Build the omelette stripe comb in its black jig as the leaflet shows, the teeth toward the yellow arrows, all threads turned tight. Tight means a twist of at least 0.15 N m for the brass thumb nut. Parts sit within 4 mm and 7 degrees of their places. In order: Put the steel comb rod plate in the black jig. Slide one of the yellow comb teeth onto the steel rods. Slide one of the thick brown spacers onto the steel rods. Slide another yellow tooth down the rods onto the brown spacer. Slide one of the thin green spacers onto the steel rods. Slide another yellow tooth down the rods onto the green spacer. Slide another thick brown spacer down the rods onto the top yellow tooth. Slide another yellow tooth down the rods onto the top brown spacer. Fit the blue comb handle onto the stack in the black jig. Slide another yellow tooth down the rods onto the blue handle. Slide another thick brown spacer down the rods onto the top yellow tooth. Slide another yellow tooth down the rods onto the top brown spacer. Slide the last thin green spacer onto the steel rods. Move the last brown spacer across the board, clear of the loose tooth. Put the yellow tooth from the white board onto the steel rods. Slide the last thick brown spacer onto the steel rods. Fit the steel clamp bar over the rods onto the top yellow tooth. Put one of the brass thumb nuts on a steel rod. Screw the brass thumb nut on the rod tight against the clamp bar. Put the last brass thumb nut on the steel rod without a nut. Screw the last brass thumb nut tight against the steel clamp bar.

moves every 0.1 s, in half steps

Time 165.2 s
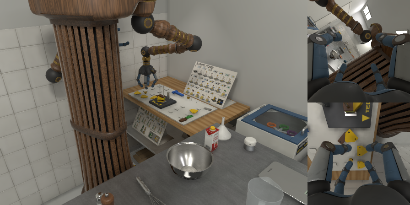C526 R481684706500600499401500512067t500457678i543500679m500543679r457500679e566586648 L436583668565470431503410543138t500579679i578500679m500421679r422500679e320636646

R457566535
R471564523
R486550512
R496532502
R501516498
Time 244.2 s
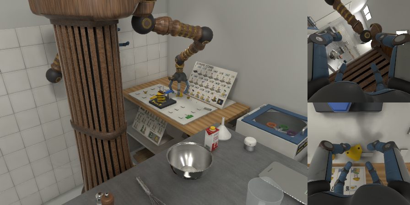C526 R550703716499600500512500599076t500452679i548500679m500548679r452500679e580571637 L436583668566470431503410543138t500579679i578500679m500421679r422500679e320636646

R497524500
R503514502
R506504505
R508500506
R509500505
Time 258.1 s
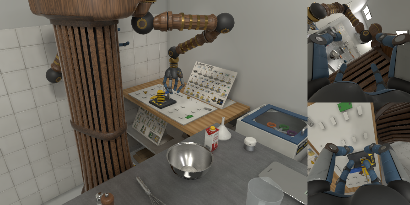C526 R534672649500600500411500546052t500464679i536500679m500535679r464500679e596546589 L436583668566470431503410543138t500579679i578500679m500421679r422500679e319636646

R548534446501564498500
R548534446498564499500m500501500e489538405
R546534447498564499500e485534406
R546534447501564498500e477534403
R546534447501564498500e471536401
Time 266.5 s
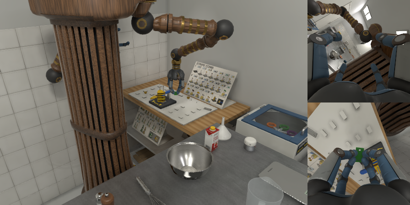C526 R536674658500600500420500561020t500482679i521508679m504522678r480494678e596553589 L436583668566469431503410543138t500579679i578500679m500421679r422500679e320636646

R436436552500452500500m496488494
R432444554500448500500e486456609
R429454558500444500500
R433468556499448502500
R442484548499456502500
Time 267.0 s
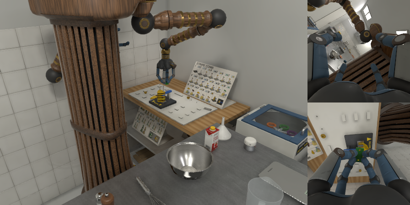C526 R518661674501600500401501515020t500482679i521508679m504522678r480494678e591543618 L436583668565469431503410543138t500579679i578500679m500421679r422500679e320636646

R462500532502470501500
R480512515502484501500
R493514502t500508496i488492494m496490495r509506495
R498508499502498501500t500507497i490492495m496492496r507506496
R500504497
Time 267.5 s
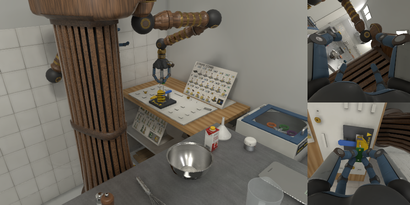C526 R513663679500600500400500500020t500482679i521508679m504522678r480494678e589545626 L436583668566470431503410543138t500579679i578500679m500421679r422500679e319636646

hold
hold
hold
hold
hold
R501500496
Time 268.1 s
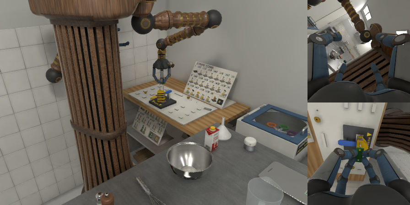C526 R513663679500600500400500499020t500482679i521508679m504522678r480494678e589545626 L436583668566470431503410543138t500579679i578500679m500421679r422500679e319636646

hold
hold
hold
R500500497
R501504496
R499508494
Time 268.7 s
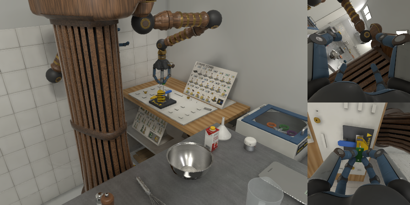C526 R513664678500600500400500499020t500482679i521508679m504522678r480494678e589545626 L436583668566470431503410543138t500579679i578500679m500421679r422500679e319636646

R501510496500500497500
R500510497
R498510499500500500500e498504506
R498510499e498500506
R500510497e499508502
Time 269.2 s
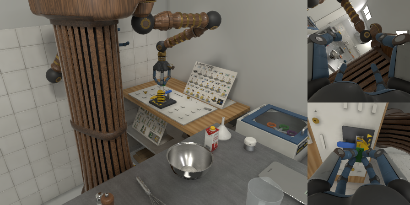C526 R513667678500600500400500499020t500482679i521508679m504522678r480494678e588547627 L436583668566470431503410543138t500579679i578500679m500421679r422500679e319636646

R500508497e499508502
hold
R500500497
hold
hold
R500512497
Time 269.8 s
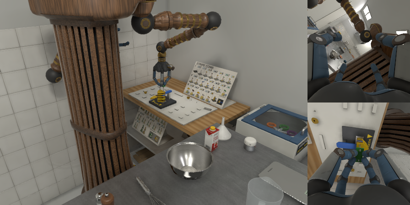C526 R513668678500600500400500499020t500482679i521508679m504522678r480494678e588548627 L436583668566470431503410543138t500579679i578500679m500421679r422500679e319636646

R500528497
R498538499
R498538499
R500530497
R500518497t500507496i489493495m496491496r509504496
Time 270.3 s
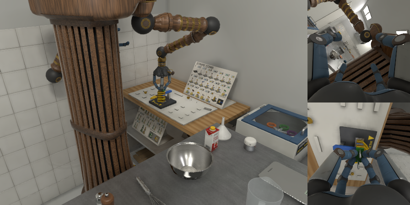C526 R513678678500600500400500499020t500482679i521508679m504522678r480494678e587555628 L436583668566470431503410543138t500579679i578500679m500421679r422500679e319636646

R500510497t500501497i495493496m496497497r503504497
Rt500490499i506493499m496507499r492504500
R500502497t500485500i515493500m497514501r484504501
Rt500482501i516496501m497515502r484504502
Rt500489501i514496501r488504501
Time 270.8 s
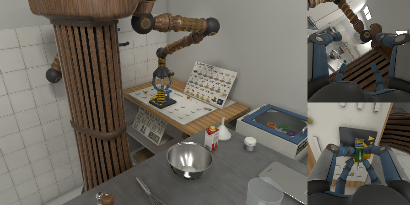C526 R513679678500600500400500499050t500465679i534502678m500534679r465498679e587556628 L436583668566470431503410543138t500579679i578500679m500421679r422500679e319636646

Ri506498500m500504500r495502500
R500494497i502498500m500502500
R500478497i499500500
R498458499t500503500i498500500m500498500r502500500
R498440499t500502499m500497499e504456498
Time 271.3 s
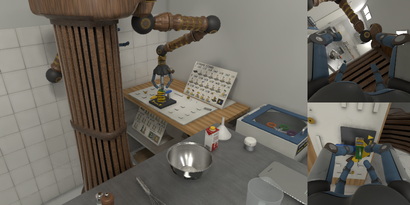C526 R513672678500600500400500499053t500464679i537500678m500536679r463500678e588553627 L436583668566469431503410543138t500579679i578500679m500421679r422500679e319636646

R499432502500504500500t500505498i494500498m500492497r506500498e507450495
R494448518500514500500t500501500i500501500m500499500r499500500e499470507
R488470539500526500500t500503500i496500499m500496499r504500499e493494522
R484488566500540500500t500505498i493500497m500493497r507500497e482520539
R479502582500550500500t500499500i501500500m500501500r499500500e476536550 Le504500501
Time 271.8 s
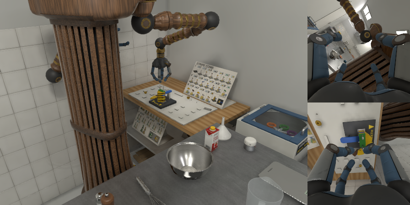C526 R510663689500600500403500524039t500469677i531500676m500529676r470500676e587548631 L436583668566470431503410543138t500579679i578500679m500421679r422500679e319636646

R478520580502550501500t500497501i502500502m500504502r497500502e474544549
R482540568502544501500
R485556562502540501500
R485572562503540500500
R485578562503542500500m500501500e458570541
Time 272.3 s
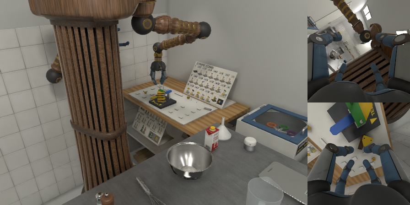C526 R506675707500600500419500559049t500466679i535500679m500534679r465500679e578564644 L436583668565470431503410543138t500579679i578500679m500421679r422500679e320637646

R483580560503540500500
R486578550503534500500
R490574538503526500500
R497556520503514500500
R498538506e484522508
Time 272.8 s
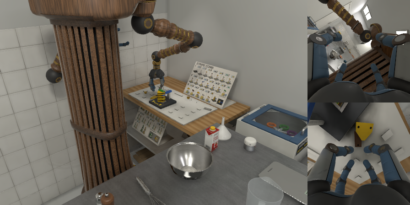C526 R503696720499600499439500579050t500466679i535500679m500535679r465500679e567581651 L435583668566469431503410543138t500579679i578500679m500421679r422500679e320637646

R500520500
R500510497503500500500
hold
hold
hold
R504516495
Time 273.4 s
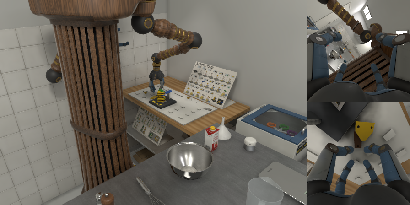C526 R503699720500600501439499579050t500466679i535500679m500535679r465500679e567582651 L436583668566469431503410543138t500579679i578500679m500421679r422500679e320636646

R505532494498500499500
R501534496
R501528498t500502500i497500500m500497500r503500500
R500518497t500505500i495500500m500495500r505500500
R501508498i495500500r505500500
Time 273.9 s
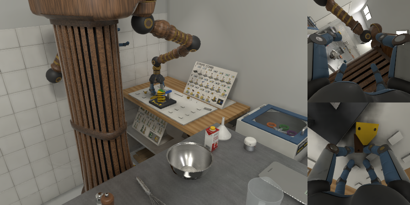C526 R503707720500600500439500579046t500467679i533500679m500533679r467500679e564587651 L436583668566470431503410543138t500579679i578500679m500421679r422500679e320636646

R502502497t500505500i494500500m500495500r505500500
Rt500501500i498500499m500499499r502500499
Rt500502499i495499498m500497498r504500498
hold
Rt500503499i494499498m500496499r504500499
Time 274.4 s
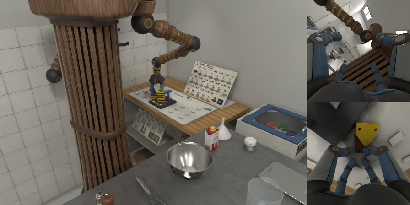C526 R504707719500600500439500579037t500471679i529501679m500528677r473500678e564587651 L436583668566469431503410543138t500579679i578500679m500421679r422500679e320636646

Rt500503499
R501498498500502500500
R506498499500508500500i496498499
R512498501500516500500e502502497
R519498505502526501500e505506491
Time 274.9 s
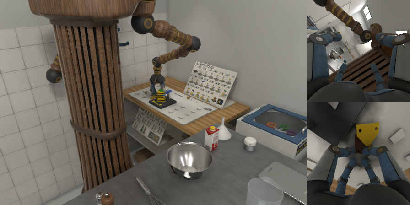C526 R505707720500600500443501582034t500471678i528502679m500525677r475500677e564587650 L435583668566469431503410543138t500579679i578500679m500421679r422500679e320637646

R523498506502534501500e504508488
R527498508500534500500t500503499i496496498
R528498509501530498500
R531498512501524498500
R533498513502518501500
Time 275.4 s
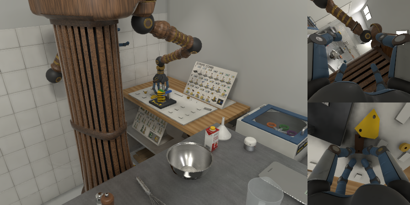C526 R512707723500600500470500596034t500471679i528501679m500525677r475500677e566589647 L436583668566470431503410543138t500579679i578500679m500421679r422500679e320636646

R535498517502514501500
R534498519500510500500
R534498522500506500500e498494509
R533498523
R534498524501500498500
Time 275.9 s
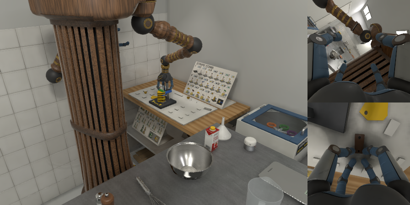C526 R522707729500600500479500598034t500471679i528501679m500525677r475500677e566589647 L436583668566470431503410543138t500579679i578500679m500421679r422500679e320637646

R533498523
R534498522
R534498522
R531498522
R526498518e492496514
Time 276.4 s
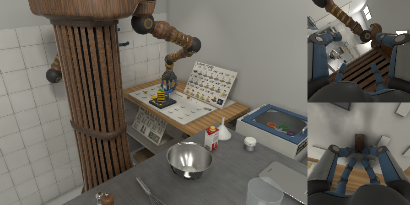C526 R531707736500600500479500598034t500471679i528501679m500525677r475500677e565589649 L436583668566470431503410543138t500579679i578500679m500421679r422500679e320637646

R519498512
R511498506
R504498501
R503498500
hold
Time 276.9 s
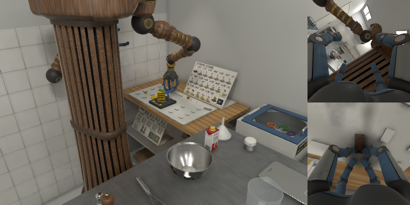C526 R534707738500600500479500598034t500471679i528501679m500525677r475500677e564588650 L436583668566469431503410543138t500579679i578500679m500421679r422500679e320637646

hold
hold
R512498504500506500500
R521498512500514500500
R529498515500518500500
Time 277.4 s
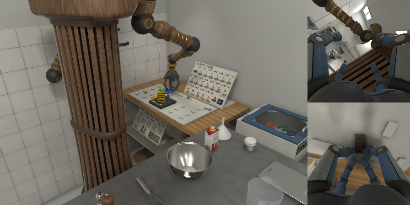C526 R537707740500600500485500599034t500471679i528501679m500525677r475500677e563589651 L436583668566470431503410543138t500579679i578500679m500421679r422500679e320637646

R530498516500518500500
R527498514500518500500i497497499
R521498512500516500500
R517498508501510498500
R509500505501506498500e494496508
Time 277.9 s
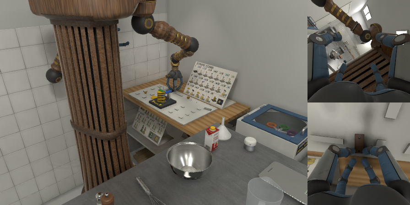C526 R544707744500600500499500600034t500471679i528501679m500525677r475500677e561590652 L436583668566470431503410543138t500579679i578500679m500421679r422500679e320637646

R506498502
R504498501500502500500t500502499i498497499
Rt500501500i499499500
R500498497t500499500i501500500m500501500r499500500
Rt500498500i501500500m500502500r498500500
